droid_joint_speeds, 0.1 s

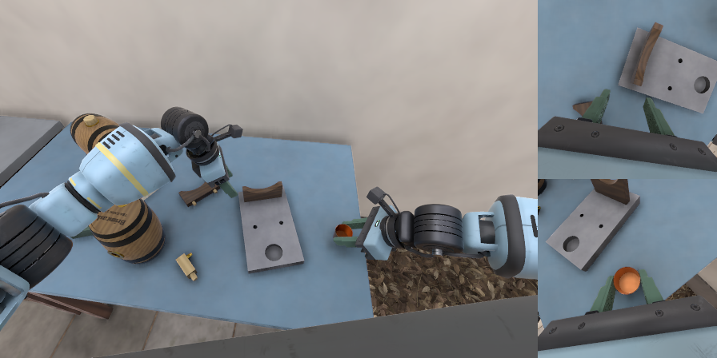R joints 83 70 -98 124 -136 30 23, 418 -225 55, 42 47 -78, 75 -66 1, 41. L joints 84 17 -65 72 -110 80 -32, 579 45 93, 4 -31 -95, -99 -17 1, 59. Torso joints 444. Base. Camera 168 -10 592, 64 -8 -77, -12 -99 0

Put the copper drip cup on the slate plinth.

[0.27, -0.36, -0.17, 0.04, 0.22, 0.13, -0.27, 0.66, -0.02, 0.14, -0.04, -0.19, -0.15, 0.00, 0.36, 0.43, 0.000, 0.000, 0.000, 0.00]
